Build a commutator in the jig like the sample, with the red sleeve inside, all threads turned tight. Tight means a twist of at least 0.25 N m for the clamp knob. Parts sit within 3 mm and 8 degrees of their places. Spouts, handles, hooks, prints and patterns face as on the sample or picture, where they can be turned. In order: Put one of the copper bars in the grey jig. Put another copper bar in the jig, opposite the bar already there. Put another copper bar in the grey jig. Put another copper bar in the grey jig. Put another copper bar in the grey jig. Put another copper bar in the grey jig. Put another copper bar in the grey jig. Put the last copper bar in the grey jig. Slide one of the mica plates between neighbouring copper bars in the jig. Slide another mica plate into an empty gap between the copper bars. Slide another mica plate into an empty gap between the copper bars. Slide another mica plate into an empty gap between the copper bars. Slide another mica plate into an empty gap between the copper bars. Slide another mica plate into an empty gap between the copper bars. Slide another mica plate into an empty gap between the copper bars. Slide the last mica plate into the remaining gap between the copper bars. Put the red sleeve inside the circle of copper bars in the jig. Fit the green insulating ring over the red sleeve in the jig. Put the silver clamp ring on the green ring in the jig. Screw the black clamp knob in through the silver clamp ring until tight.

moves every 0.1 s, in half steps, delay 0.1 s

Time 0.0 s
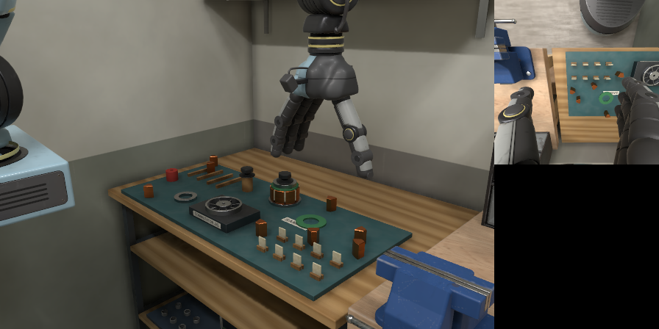C519 R534560445500600500437500578152t500408676i530590678m500590678r470590678e449418415

hold
Ri500503499r500503499
Ri500513494r500513494
Ri500520490r500520490
Ri500528482r500528482
Ri500522485r500522485
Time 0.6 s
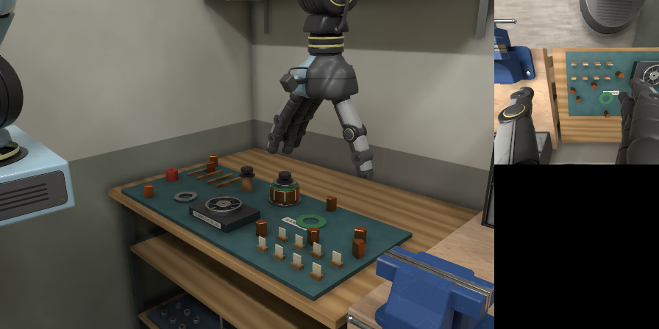C519 R534560445500600500437500578152t500408676i530609669m500590678r470609669e449418415

Ri500515489r500515489
Ri500508494r500508494
hold
hold
R512512512t500504500m500497500
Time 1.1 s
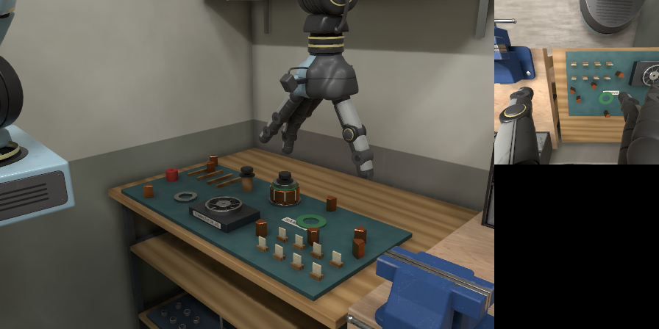C519 R534560445500600500437500578152t500407676i530624658m500590678r470624658e449418415

R531530532502500500500t500507500m500493500
R554554557502500502500t500510500m500490500
R572572573504500503500t500511500m500489500
R582580583504500503500t500510499m500490499
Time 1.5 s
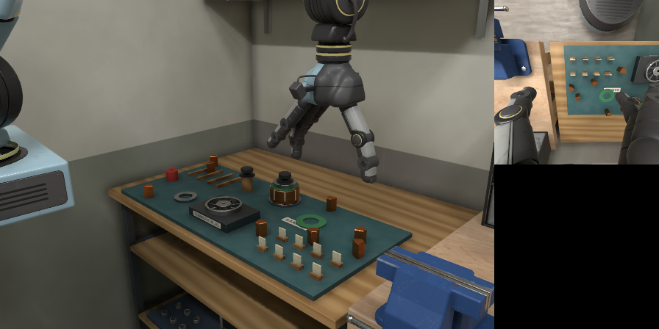C519 R540565451499600501437499578146t500414676i530623658m500583679r470623658e457423416

R584582585t500508499m500490499
R571582574502500500500t500507499m500490499
R554582557502500500500t500506500m500489500
R533582533t500507500m500489500
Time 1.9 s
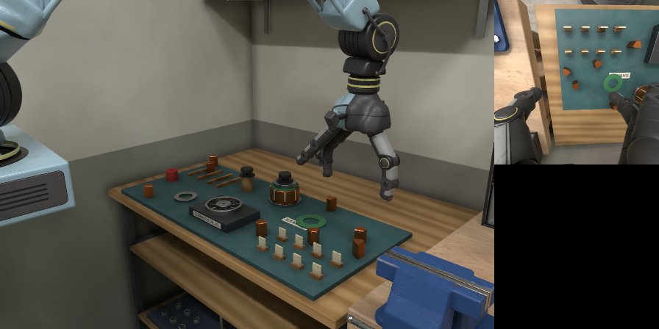C519 R557584469497600502437496578120t500426676i530623658m500569678r470623658e482444425

R514582513t500507500m500488500
R502570502t500508500m500488500
R498552498t500509500m500488500
R498530498t500509500m500488500
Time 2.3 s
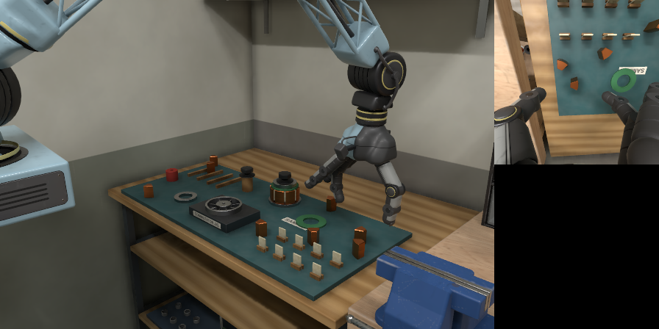C519 R560599472497600503437496578099t500433676i530623658m500555678r470623658e489453427

R498512500t500509500m500488500
Rt500509500m500488500
Rt500509500m500488500
Rt500509500m500488500
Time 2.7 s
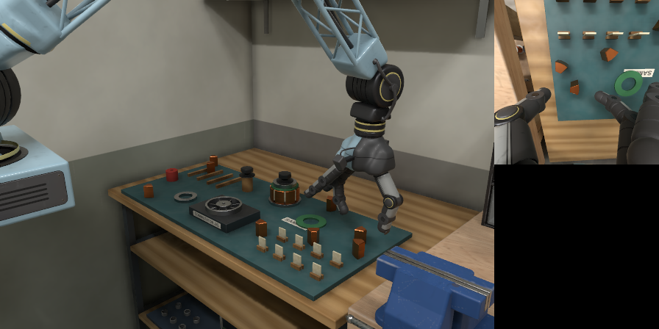C519 R560602472497600503437496578075t500443676i530623658m500541678r470623658e489453427

Rt500510500m500488500
Rt500511500m500489500
Rt500512500m500496500
Rt500512500m500496500
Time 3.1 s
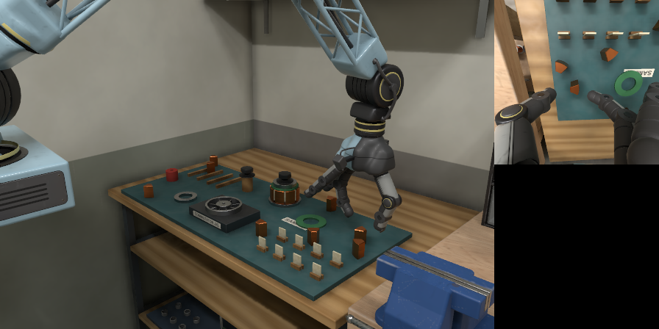C519 R560602471497600503437496578051t500453676i530623658m500527678r470623658e489453427

Rt500512500
Rt500512500
Rt500505500
Rt500508498i500499500m500486496r500499500
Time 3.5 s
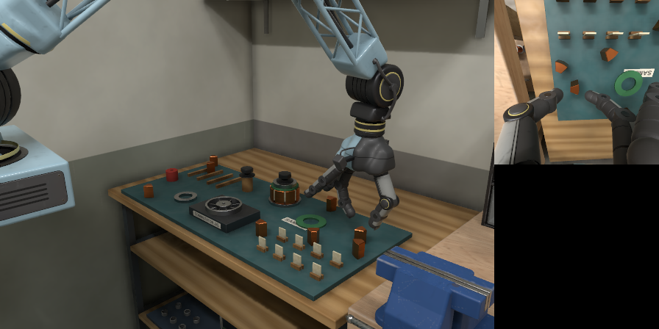C519 R560602471497600503437496578037t500465676i530623658m500525678r470623658e489453427

Rt500502500i500501499m500499500r500501499
Rt500505500i500502498m500502501r500502498
Rt500506499i500503497m500497499r500503497
Rt500513496i500499501m500483493r500499501
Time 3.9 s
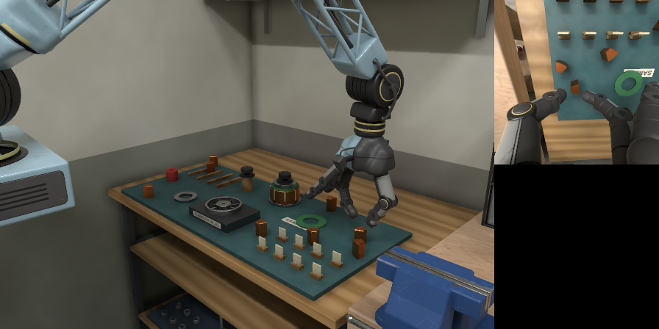C519 R560602471497600503437496578028t500470676i530621660m500521677r470621660e489453427

Rt500501500i500503497m500503500r500503497
Ri500505496m500508503r500505496
R500502500
R502512500
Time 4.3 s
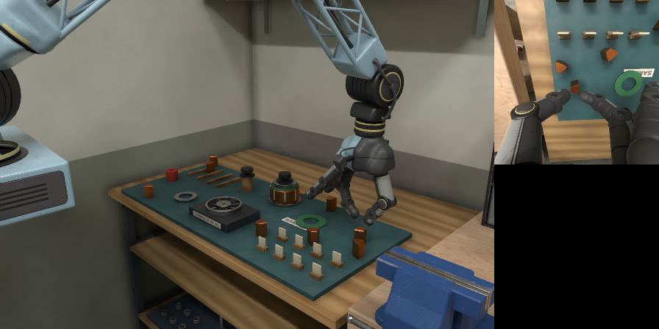C519 R560602471497600503437496578023t500475675i530622659m500521677r470622659e489453427

R504524501t500499501
R504534499m500501500
R502536498
R500528500
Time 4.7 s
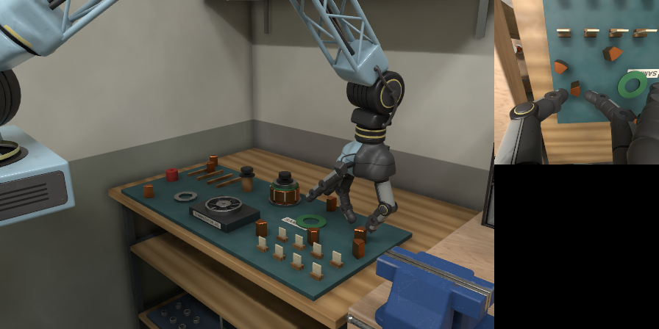C519 R560607471497600503437496578028t500473676i530625657m500524678r470625657e492457428

R500520500
hold
hold
hold
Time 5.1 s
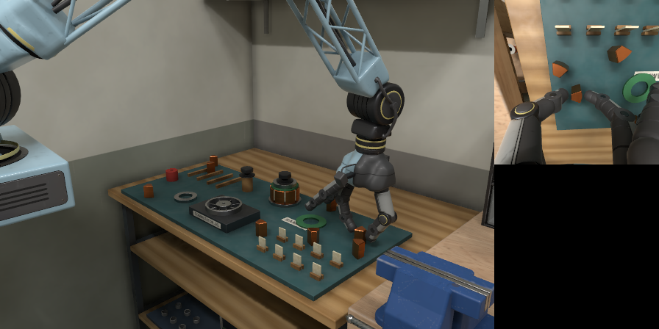C519 R561611471497600503437496578028t500473676i530625657m500524678r470625657e493459428

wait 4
Rt500504500m500496500
Rt500506500m500495500
Rm500495500
Rt500506500m500495500
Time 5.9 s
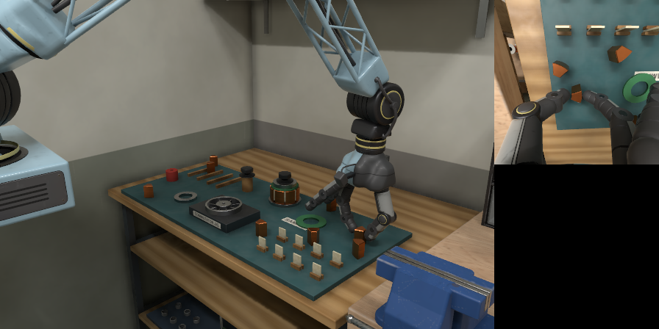C519 R561611471497600503437496578020t500477676i530625657m500520678r470625657e493459428

Rt500506500m500495500
Rt500501499m500498499
Rt500504498i500498502m500493497r500498502
Rt500507497i500494505m500487495r500494505
Rt500510496i500493506m500485494r500493506
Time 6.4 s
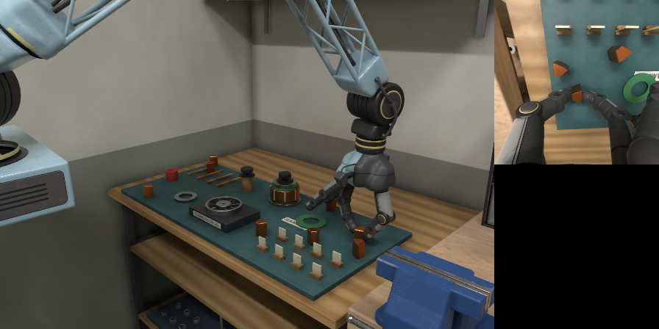C519 R561611471497600503437496578016t500479676i530624657m500519678r470624657e493459428

Ri500492506r500492506
R500492500t500510496i500492506r500492506
R500478500i500492506m500486495r500492506
R487460506i500492505r500492505
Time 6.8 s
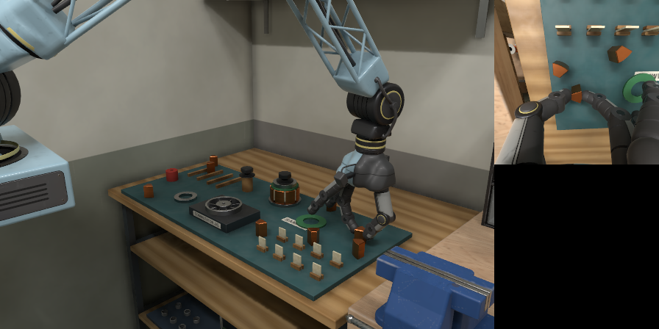C519 R561610471497600503437496578015t500480676i530615665m500518678r470615665e492458428

R464444518i500492505r500492505
R437436533500498500500i500492505r500492505
R414434545i500492505r500492505
R403442551i500492505r500492505
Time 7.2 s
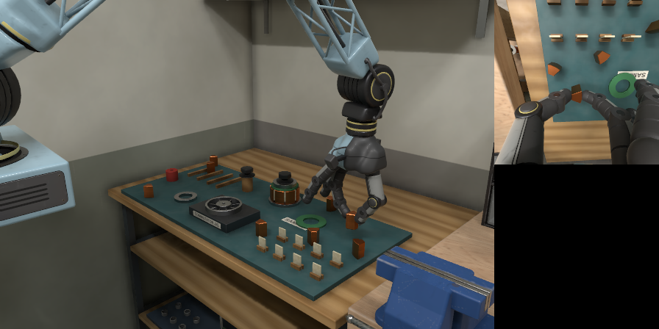C519 R552599476498600503436496577015t500480675i530605671m500518678r470605671e483446430

R399456552500498502500
R399474552
R399488552500496502500
R399496552
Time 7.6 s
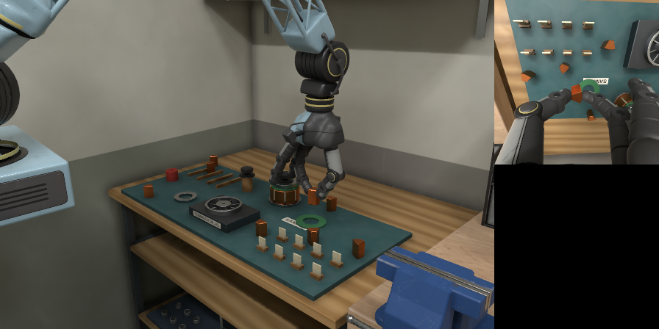C519 R531591486498600503436496576015t500480675i530599675m500518678r470599675e472435436

R399498550
R399500550502498502500
R399500550
R399500552500496500500
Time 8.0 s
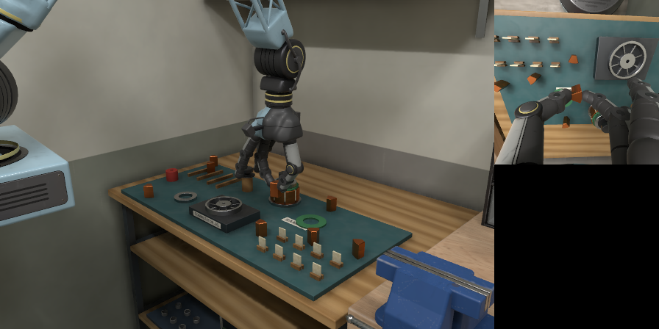C519 R511591496497600503434496575015t500480675i530598675m500518678r470598675e464430444

R399498552
R397498552
R399498550502498502500
R412504545
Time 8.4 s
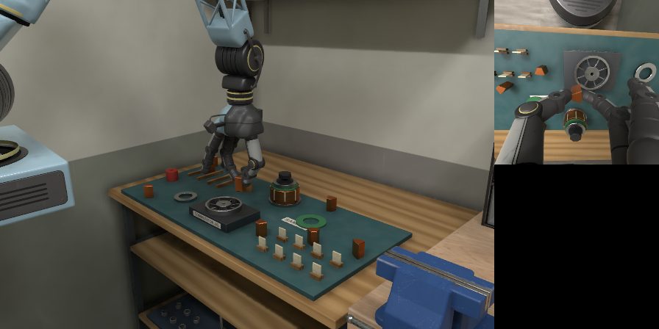C519 R492591506498600503433496574015t500480675i530598675m500518678r470598675e457426451

R433514534500498502500
R457516521
R482510509
hold
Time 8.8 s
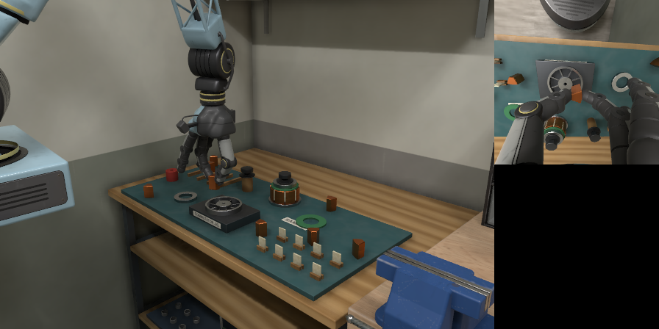C519 R478593513497600503432496573015t500480675i530598675m500518678r470598675e453425458

hold
hold
hold
hold
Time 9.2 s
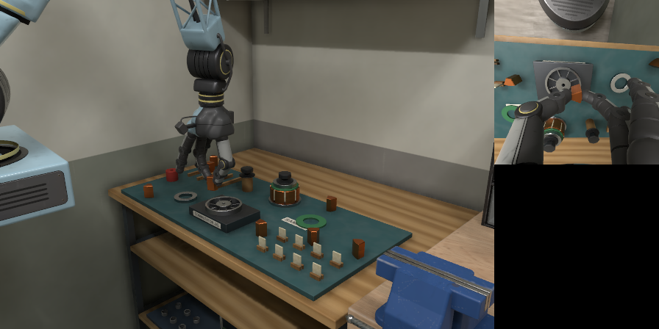C519 R477594513497600503432496573015t500480675i530598675m500518678r470598675e453425458

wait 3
R504506503502500500500
R506514503
R507520503502498502500
R504522503502498500500
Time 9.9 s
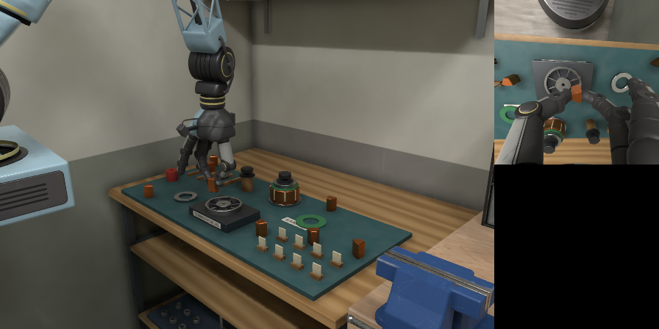C519 R478596514496600504432495573015t500480675i530598675m500518678r470598675e454426458

R502520500
R500520500502500500500
R500518500
R502516500
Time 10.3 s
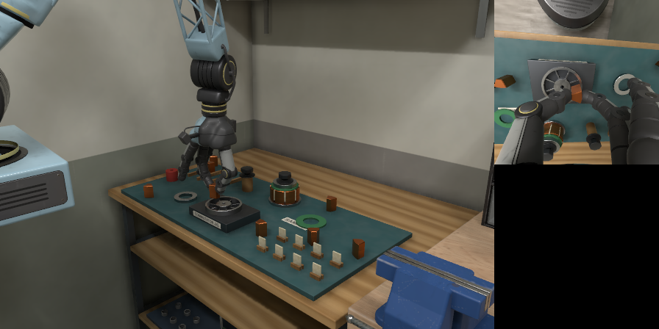C519 R479601514495600505432493573015t500480675i530598675m500518678r470598675e459430460

R500512500
R500512500
R500512500
R500510500
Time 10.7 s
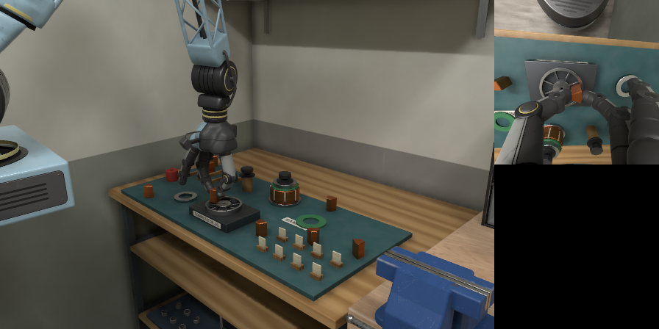C519 R479603514496600505432493573015t500480675i530598675m500518678r470598675e460432462

R498506500
R500504500t500509497i500500499m500485494r500500499
hold
hold
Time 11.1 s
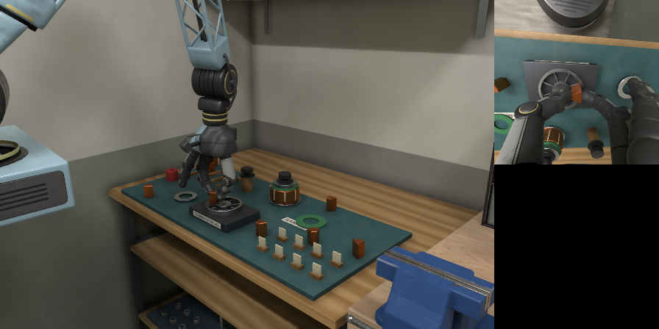C519 R479604514496600505432493573015t500480675i530598675m500518678r470598675e461432463

Ri500497501r500497501
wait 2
Rt500505498i500500501m500492497r500500501
Rt500501500i500502499m500499500r500502499
Rt500499500m500501500
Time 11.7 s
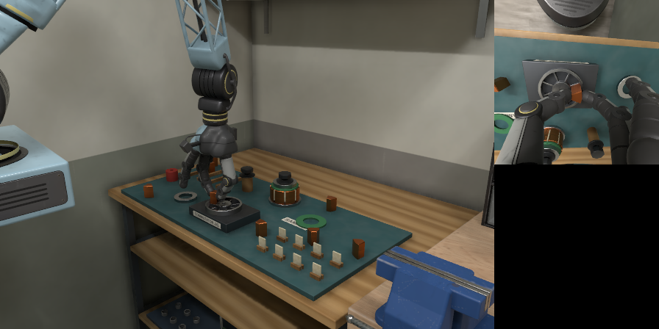C519 R479604514496600505432493573017t500480676i530596676m500519678r470596676e461432463

Rt500499500
Rt500499500m500501500
Rt500498500
Rt500495500i500502499m500504500r500502499
Rt500495500i500514492m500505500r500514492
Ri500517490m500504500r500517490
Ri500516490r500516490
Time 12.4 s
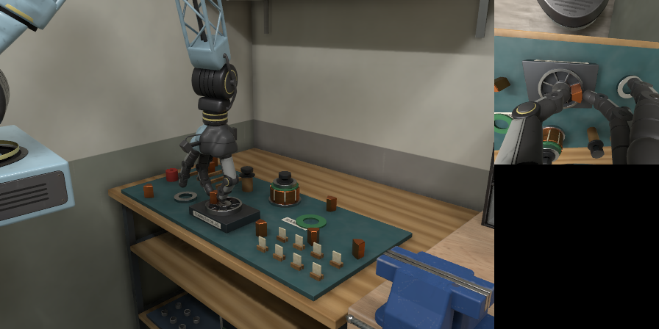C519 R479604514496600505432493573026t500474676i530604671m500524678r470604671e461432463

R500492500i500513491r500513491
R500476500i500510492r500510492
R500464500i500509493r500509493
R500460498
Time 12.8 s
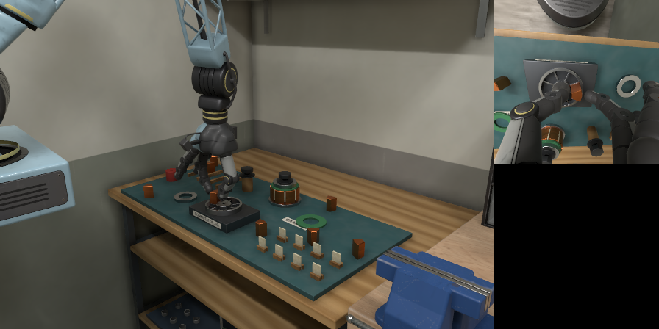C519 R479601514496600505432493573028t500473676i530620661m500525678r470620661e459430460

R499470514500506500500
R495484540500518500500
R489496569500530500500
R487502593498540500500
